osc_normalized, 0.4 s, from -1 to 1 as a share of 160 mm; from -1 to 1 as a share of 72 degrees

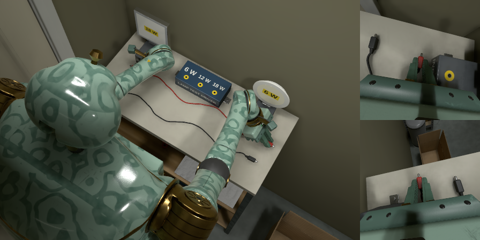R 498 -294 878, 0 -59 -81, -100 0 0, 12. L 500 268 877, 0 61 -80, 100 -1 0, 12. Base. Camera -103 -314 2166, 36 23 -91, 54 -84 0

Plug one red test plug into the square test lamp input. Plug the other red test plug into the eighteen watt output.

[-0.003, 0.006, 0.030, 0.004, -0.007, -0.006, 1.00, -0.004, 0.000, 0.035, -0.007, -0.006, 0.007, 1.00, 0.000, 0.000, 0.000]
